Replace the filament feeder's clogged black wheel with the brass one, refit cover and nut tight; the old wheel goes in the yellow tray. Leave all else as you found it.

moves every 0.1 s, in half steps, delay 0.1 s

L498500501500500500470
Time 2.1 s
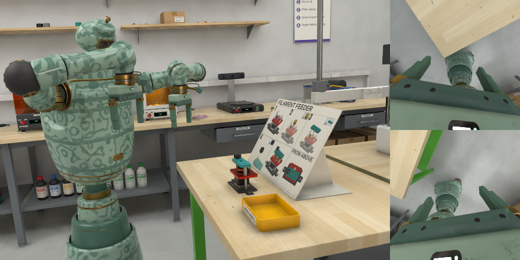C511 R444543513500600500452500412110e387501469 L483558589500600499451499413110e502506660

L503496512500498500500
R498498501 L508490528500496500500
L516482554500494500500
L525472579500490500500
L530466595500488500500
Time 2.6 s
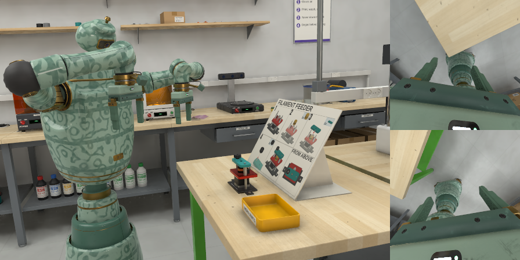C511 R444543513500600500452500412110e387501469 L486556597500600499454499411080e501505667

L532466601500488500500
L533466603503486501500
L533466603503486501500
L533466603503486501500
L534466604503488501500
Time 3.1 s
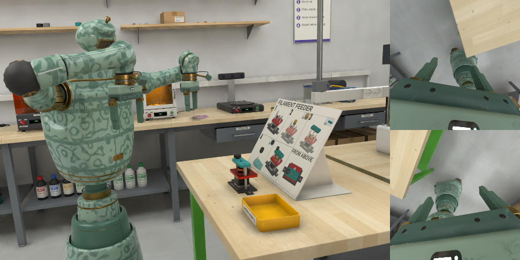C511 R444543513500600500452500412110e387501469 L495546625500600499466499406080e488505694

L533466603502488499500
L532468598502486499500
L527474578503490501500
L517484549503494501500
L510490527
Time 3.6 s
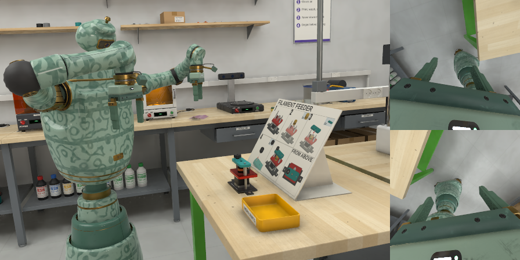C511 R444543513500600500452500412110e387501469 L504538650500600499476499403080e473511710

L507492519502496499500
L503496512
hold
hold
hold
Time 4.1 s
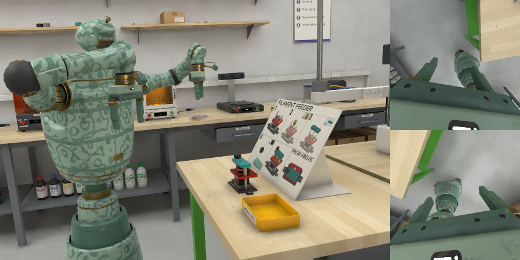C511 R444543513500600500452500412110e387501469 L505537653500600500478500402080e472511711

hold
hold
B500502498
B500505495
B499510490
B498515485
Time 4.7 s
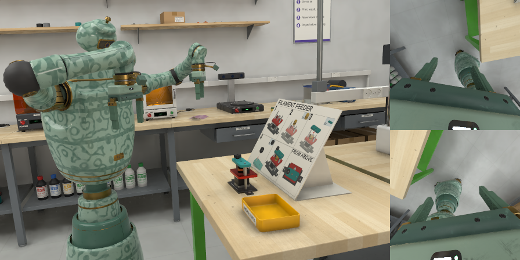C511 R444543513500600500451500413110e387501470 L506537652500600500477500403080e473511711

B498520480
B499525475
B499530471
B498534467
B497537463
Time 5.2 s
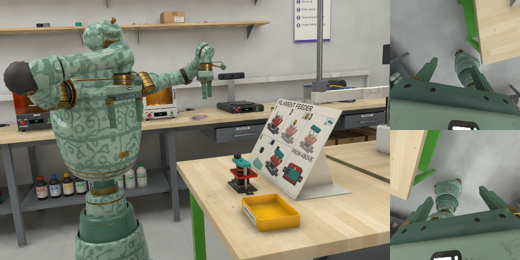C511 R441543520500600500444500417110e381501480 L516537653500600500468500405080e487511714

B497542459
B498544457
B498546454
B498550451
B498552449
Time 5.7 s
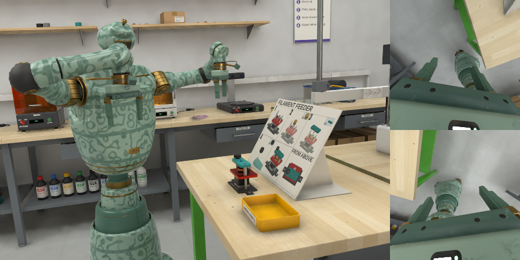C511 R438543532500600500431500428110e372501502 L533537651500600500453500412080e513511717

B498553448
B497554447
B497554447
B498556445
B498554447
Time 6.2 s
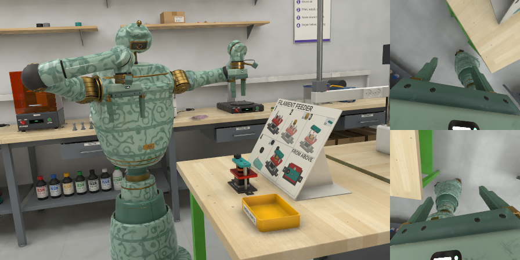C511 R437543548500600500418500443110e367501531 L553537646500600500437500423080e547511713

B498555447
B498553448
R500500500 B497550450
B497549451
B498547454
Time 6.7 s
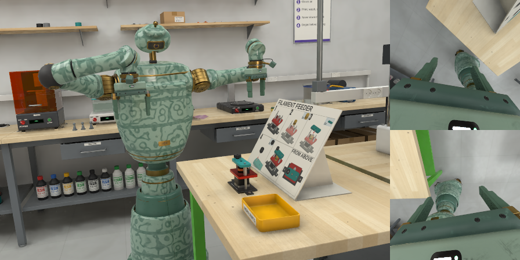C511 R439543563500600500408500460110e367501560 L572537636500600500423500436080e580511704

B498543458
B498540461
B498537464
B498532469
B498528473
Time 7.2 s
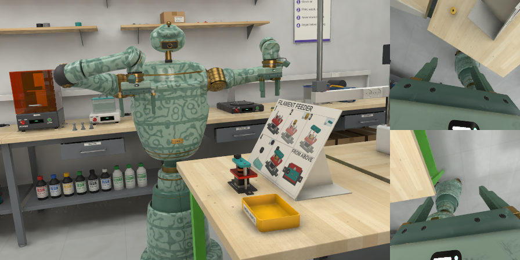C511 R443543574500600500403500474110e371501583 L586537626500600500414500449080e604511692

B498523477
B499519481
B499514486
B499508492
B500504496
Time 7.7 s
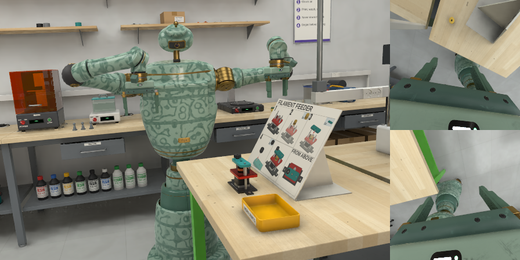C511 R445543579500600500402500481110e375501594 L592538621500600500411500455080e615511684

hold
B500501499
B499502498
B499503497
B500504497
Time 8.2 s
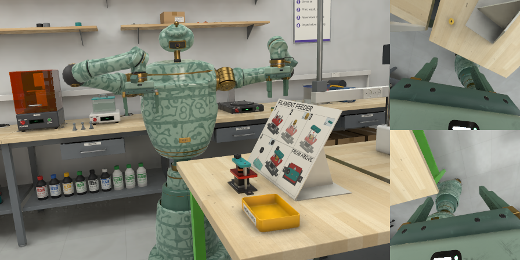C511 R445543579500600500402500482110e375501596 L592537620500600500410500456080e617511683

B500504496
B500505494
B499506493
B499507493
B499508493
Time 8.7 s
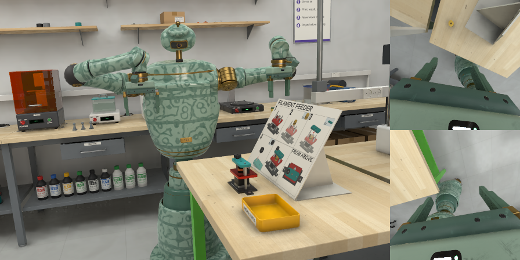C511 R446543581500600500401500484110e376501598 L593537619500600500409500458080e619511681

B499509492
B500509491
B500509490
B499510490
B499511490
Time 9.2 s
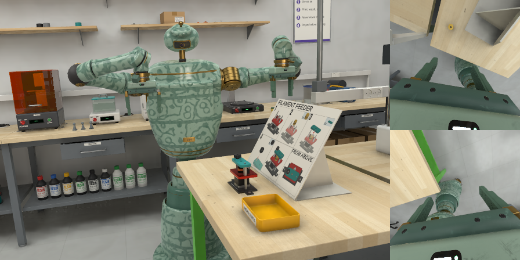C511 R447543583500600500401500487110e378501603 L596537616500600500408500461080e624511677

B499511490
B499510490
B499510489
B499511489
B499511489
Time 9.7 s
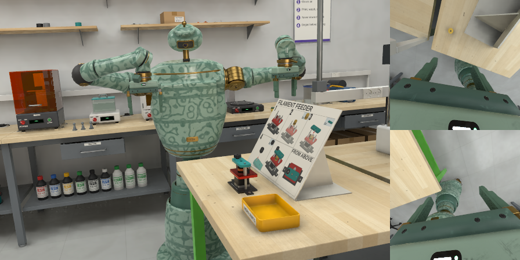C511 R448543586500600500400500491110e380501608 L598537613500600500407500464080e629511673

B499511490
B499511490
B499510490
B500509491
B500509491
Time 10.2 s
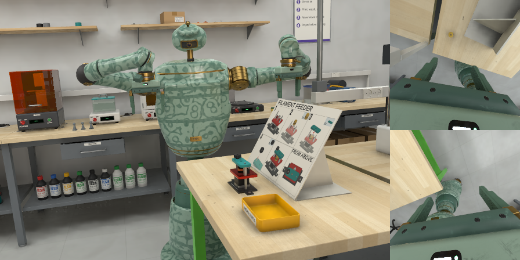C511 R450543588500600500400500495110e383501613 L601537610500600500405500468080e634511669

B499508492
B499508492
B499508493
B499506494
B500505494
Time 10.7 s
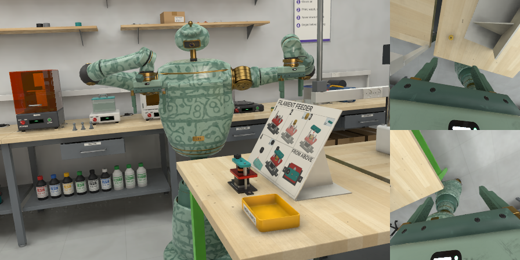C511 R452543590500600500400500498110e385501617 L603537607500600500404500471080e638511665

B500505495
B500504496
B500503497
B500503498
hold
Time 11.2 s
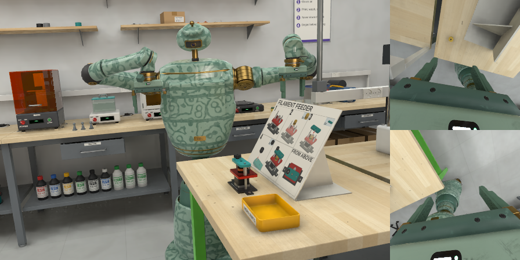C511 R452543591500600500400500500110e387501620 L604537605500600500404500472080e640511662

hold
hold
hold
hold
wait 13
L508514502500506500466
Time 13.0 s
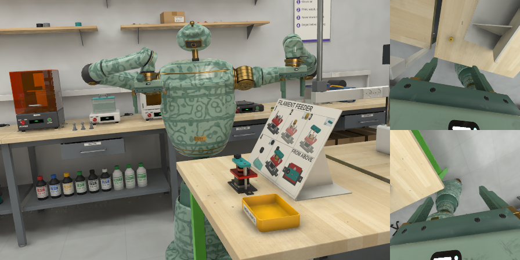C511 R453543591500600500400500500110e387501620 L604537605500600500404500472080e640511662

L518532503500516500500
L528556503500526500500
L533576503500534500500
L529590500500540500500
L522598498498542501500
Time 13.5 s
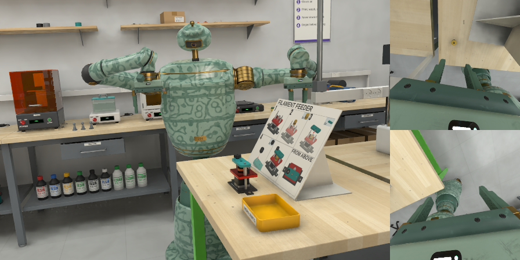C511 R453543591500600500400500500110e387501620 L610552605500600500400500494046e641516668

L510600493498542501500
L502602492498544501500
L496600491498542501500
L502500496500500500500
L502502496500502500500
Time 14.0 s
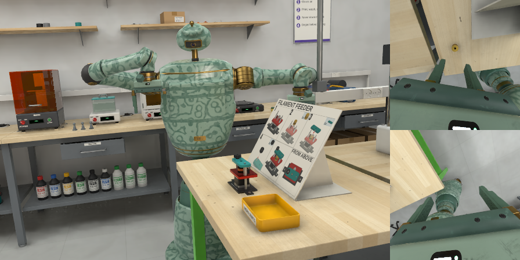C511 R452543591500600500400500500110e387501620 L613568604500600500402500518046e641519671

hold
hold
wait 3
L504500500 B500499501
L506500498 B501497502
L506500498500500500500 B501495503
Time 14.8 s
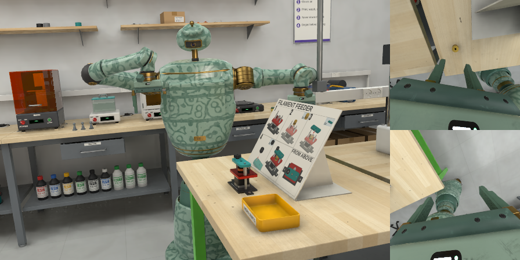C511 R452543591500600500400500500110e386501620 L613568604500600500402500519046e641519671

L508500497 B501494503
L508500497500502500500 B501494503
L509498496 B501493504
L511500495500502500500 B501491505
L512500497 B501490505
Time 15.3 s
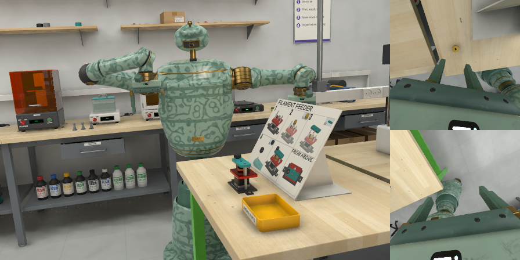C511 R450543590500600500400500498110e384501618 L613569604500600500402500519046e638519672

L514498496500502500500 B502489506
L516498495 B502488506
L516500492500504500500 B502487507
L516498492 B502487507
L519498493499504498500 B503486507
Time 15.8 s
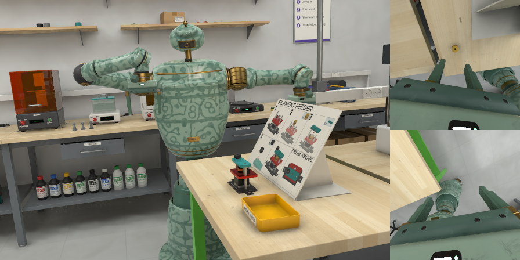C511 R446543587500600500400500496110e380501614 L613569604499600500402499519046e632519674

L522500493 B503485508
L519500493500504500500 B503485508
L519498493 B502484508
L521498491500504500500 B502484509
L521498491 B503484509
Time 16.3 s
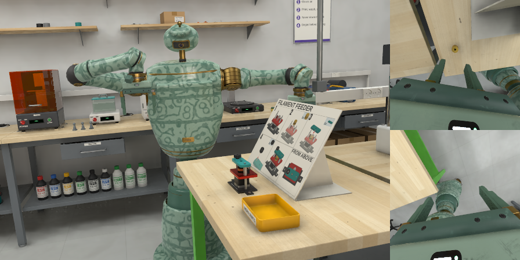C511 R441543584500600500400500492110e373501608 L613569604499600500402499519046e623518676

L522500490500504500500 B503483509
L524500489 B503483509
L522498493499504498500 B503483509
L522498493499504498500 B503483509
L522500493500504500500 B503483509
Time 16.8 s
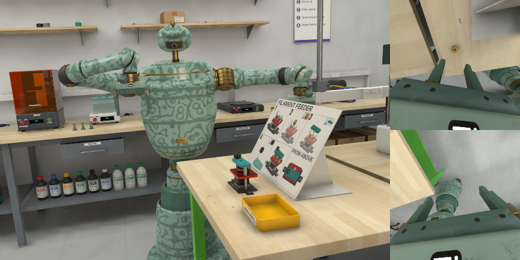C511 R435543580500600500401500489110e367501602 L613569603500600500402500519046e614517676

L521500491 B503484508
L521500491500502500500 B503485508
L521500491499504498500 B502485508
L520500494 B502485508
L517498494498504501500 B503486508
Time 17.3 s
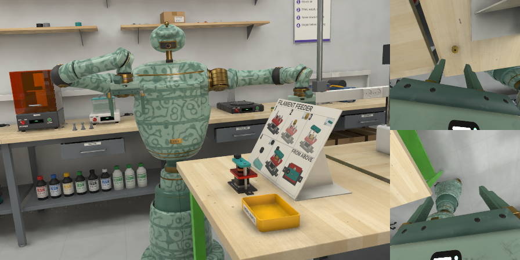C511 R430543577500600500401500486110e361501596 L613569603500600500402500519046e606517676

L516498492 B503486508
L519500493500502500500 B502487507
L516498495 B502488506
L514498496499502498500 B502489506
L511500495500504500500 B501490505
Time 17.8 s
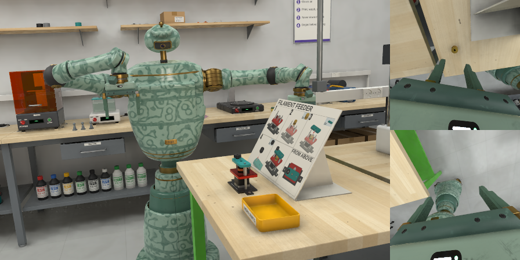C511 R426543574500600500401500483110e357501591 L612568603500600499402500519046e600516675

L512500497 B501491505
L511500498500502500500 B501492504
L509500496 B501493504
L508500497 B501494503
L506498498 B501495502
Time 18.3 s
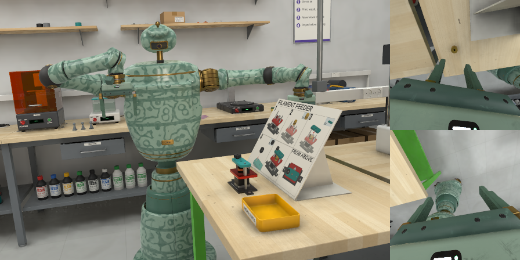C511 R424543572500600500402500482110e354501589 L612569603499600500402499519046e596515674

L504498500 B501497502
L502500499500502500500
hold
hold
hold
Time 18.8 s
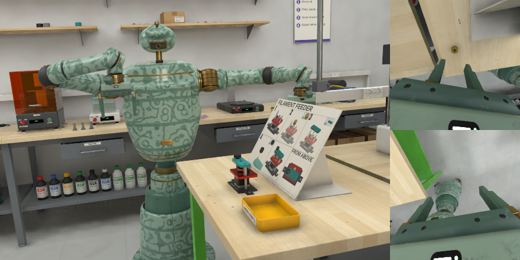C511 R424543572500600500402500482110e353501588 L613569603499600500402499520046e595515674

L500516500500506500500
L500540500500514500500
L502566499500522500500
L501580497498526501500
L501568497497520499500
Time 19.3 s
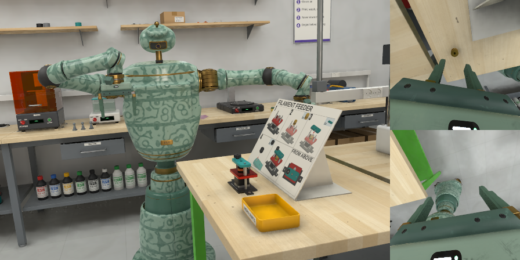C511 R424543572500600500402500482110e353501588 L613580602499600500405499532046e595516673

L500548500499512498500
L500524500
hold
L499500503
hold
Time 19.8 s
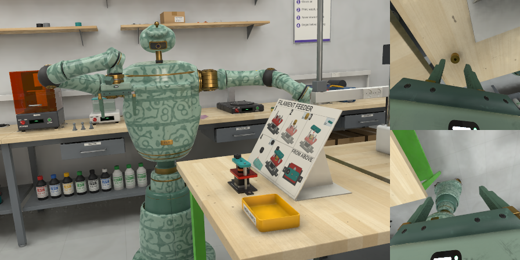C511 R424543571500600500402500482110e353501588 L613589602500600500408500539046e595518671

hold
hold
hold
L500512500
L500524500
L498532501
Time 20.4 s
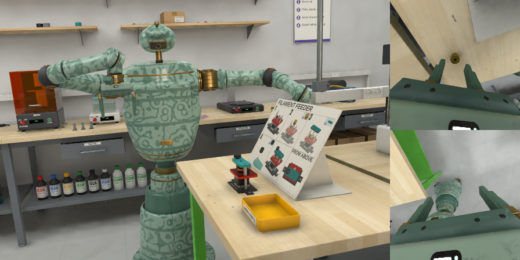C511 R424543572500600500402500482110e353501588 L613591602500600500408500539046e595518671

L499536503
L501530502
L501522502
L498512501
hold
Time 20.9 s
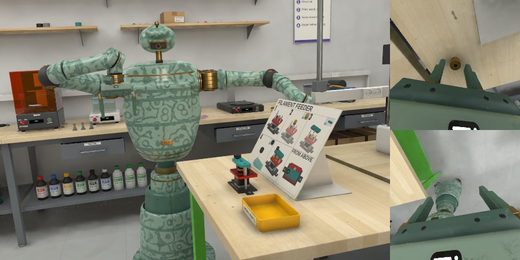C511 R424543572500600500402500482110e353501588 L613599602500600500408500539046e595519669

hold
L500498500500500500460
L500498500500500500460
L500498500500500500460
hold
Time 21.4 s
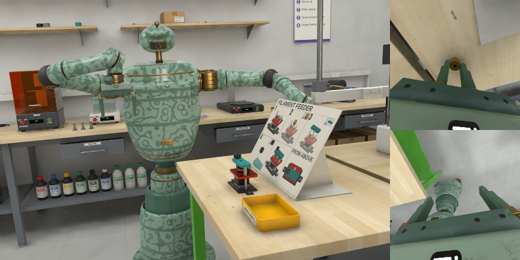C511 R424543572500600500402500482110e353501588 L613599602500600500408500539025e595519669

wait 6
R512504500500536500460 L497480507
R523508499500574500460 L491462515
R529510498500594500460 L476448532
R531510497500600500475 L459440550
R532510498499602498500 L443442563
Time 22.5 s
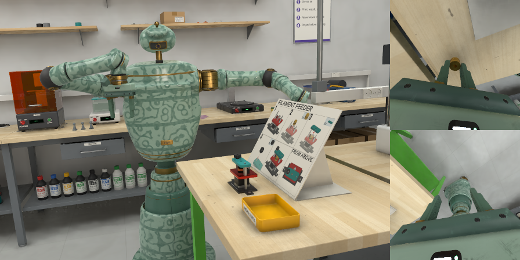C511 R428545571500600501404500527061e357503585 L610592606500600500408500539025e595518675

R532512498497604499500 L430452569
R532512498498604501500e534530478 L416460559e486514566
R534510497500604500500e532534479 L406466542
R533510496499604498500e536532482 L398474518501502502500
R531512497497604499500 L394478502501504502500
